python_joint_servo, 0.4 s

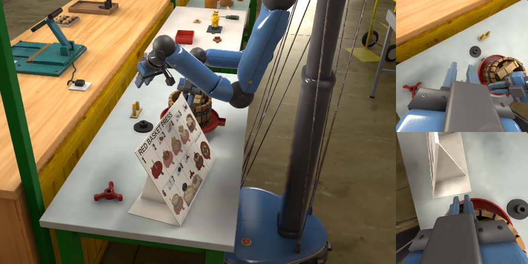R joints -35 -2 105 26 -76 -45, 388 114 924, 11 60 -79, 98 -18 0, 13. L joints 13 9 121 30 -104 -39, 533 209 1076, 46 -39 -80, -65 -76 0, 26. Torso joints 765. Base. Camera 137 1609 1761, 11 -84 -53, -99 -15 3
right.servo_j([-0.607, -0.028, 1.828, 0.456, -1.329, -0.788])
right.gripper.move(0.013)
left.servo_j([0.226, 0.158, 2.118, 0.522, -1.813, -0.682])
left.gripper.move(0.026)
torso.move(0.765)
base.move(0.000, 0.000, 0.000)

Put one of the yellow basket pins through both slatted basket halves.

right.servo_j([-0.606, -0.024, 1.821, 0.457, -1.335, -0.786])
right.gripper.move(0.028)
left.servo_j([0.226, 0.159, 2.117, 0.522, -1.813, -0.682])
